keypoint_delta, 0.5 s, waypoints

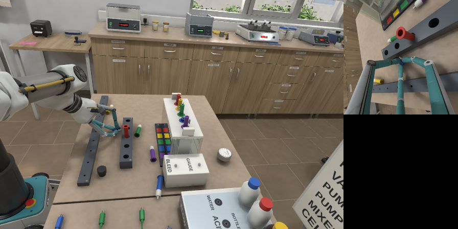R -174 501 620, 44 77 47, -59 64 -50, 9, tips 0 -9 198, 11 4 199, -11 6 199. Base. Camera 526, 6 55 83, 100 -10 0

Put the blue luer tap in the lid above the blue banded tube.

R501472500494506495505494504t500502500i492497497m508496498 B500500500
